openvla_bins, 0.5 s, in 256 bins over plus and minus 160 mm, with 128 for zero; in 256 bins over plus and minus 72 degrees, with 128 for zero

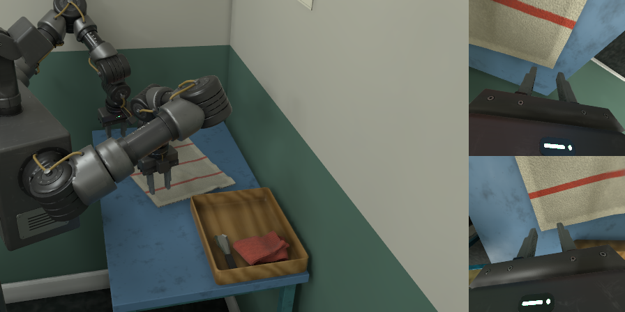R -220 92 1605, -1 84 54, 85 -28 45, 40. L -406 -73 1860, -16 68 71, -85 27 -45, 40. Base. Camera 969, 6 -86 -51

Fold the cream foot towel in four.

126 151 142 128 128 129 92 126 150 141 128 127 128 92 128 128 128
